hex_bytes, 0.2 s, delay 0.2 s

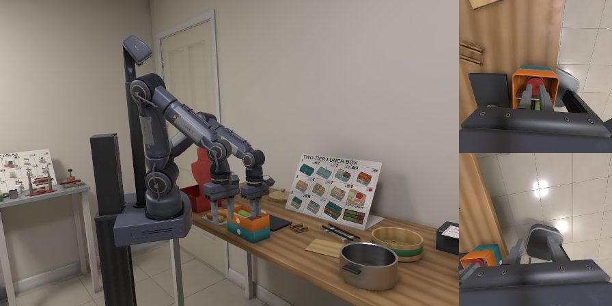R -40 377 1008, 0 100 0, -82 0 -57, 48. L 83 451 1231, 0 100 0, -82 0 -57, 14. Base. Camera 559, -1 16 99, 100 5 0

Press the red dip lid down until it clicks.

8008008008008008008F78067FF844800800800DF2800800800
